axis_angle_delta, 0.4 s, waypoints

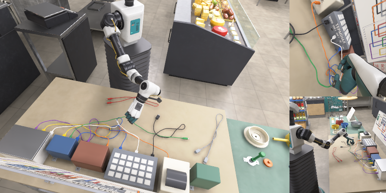R 573 -391 102, -36 -30 -88, 67 -74 -3, 7, tips 17 32 107, 18 63 107, 7 44 74, -10 41 66, -22 39 60. Base. Camera 1004 -691 910, -48 45 -75, 62 78 7

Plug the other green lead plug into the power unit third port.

position: 2.3 3.1 -3.6; rotation: -0.10 -0.09 -0.99 11.8; gripper: 0.7; thumb: 0.0 0.0 0.0; index: -0.1 0.0 0.0; middle: 0.0 0.0 0.0; ring: 0.0 0.0 0.0; little: 0.0 0.0 0.0
base: 0.0 0.0 0.0
